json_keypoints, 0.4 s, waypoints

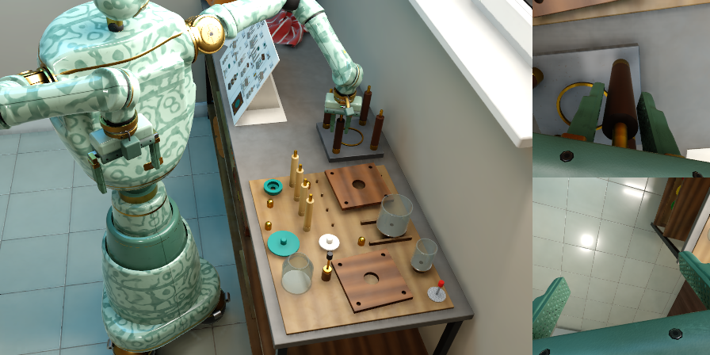R 430 -181 489, 1 0 -100, 0 100 0, 110. L 274 603 127, 0 0 -100, -72 -69 0, 34. Base. Camera 1249 -489 1314, -55 45 -70, 61 79 3
{"right": {"points": [429.5, -180.2, 609.1, 430.2, -245.6, 489.4, 430.1, -115.6, 488.9]}, "left": {"points": [273.2, 602.6, 246.6, 253.9, 583.9, 126.5, 293.1, 621.5, 126.7]}, "base": [0.0, 0.0, 0.000]}

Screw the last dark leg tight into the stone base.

{"right": {"points": [429.5, -180.0, 609.1, 430.2, -245.4, 489.3, 430.1, -115.4, 488.9]}, "left": {"points": [273.6, 603.0, 246.8, 261.1, 590.9, 126.8, 286.6, 615.3, 126.9]}, "base": [0.0, 0.1, 0.000]}
